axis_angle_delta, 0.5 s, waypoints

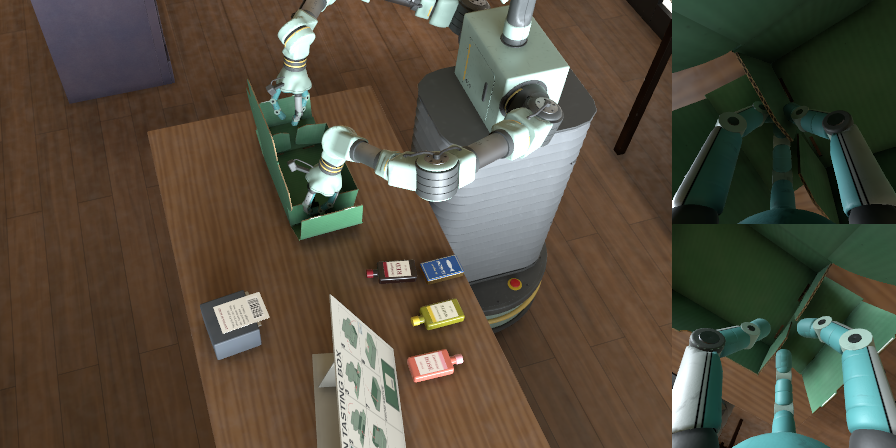R 587 -117 144, 14 20 -97, 7 -98 -19, 32, tips 0 -24 147, 21 12 147, -20 12 147. L 602 141 56, 32 1 -95, 5 -100 0, 0, tips 0 7 146, 6 -5 145, -3 -5 145. Base. Camera 906 1322 1586, -18 -58 -80, -96 29 1

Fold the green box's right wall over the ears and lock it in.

right position: 1.1 -12.9 -0.5; rotation: 1.00 -0.08 0.02 23.4; thumb: 0.0 0.0 0.0; index: 0.0 0.0 0.0; middle: 0.0 0.0 0.0
left position: 0.0 0.0 -0.6; rotation: 0.35 0.93 0.09 0.6; gripper: 4.0; thumb: 0.0 -2.9 -2.2; index: -3.2 2.0 -3.2; middle: 3.1 2.1 -3.2
base: 0.0 0.0 0.0
